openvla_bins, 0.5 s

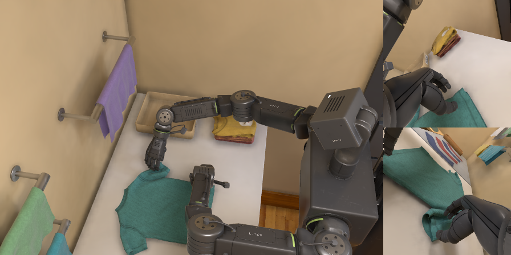R -126 141 1589, -4 66 75, -35 70 -63, 34, tips 13 16 105, 17 63 105, 3 63 105, -11 63 102, -23 65 92. L 61 205 1513, 0 66 75, -11 75 -66, 30, tips 13 -18 104, 18 -60 105, 3 -61 105, -11 -61 102, -23 -62 91. Base. Camera 2121, 0 -67 -75

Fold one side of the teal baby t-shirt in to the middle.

128 133 135 128 122 121 109 128 128 128 128 128 128 128 128 128 128 128 128 128 128 128 133 133 147 129 137 137 95 128 128 128 128 128 128 128 128 128 128 128 128 128 128 128 128 128 128
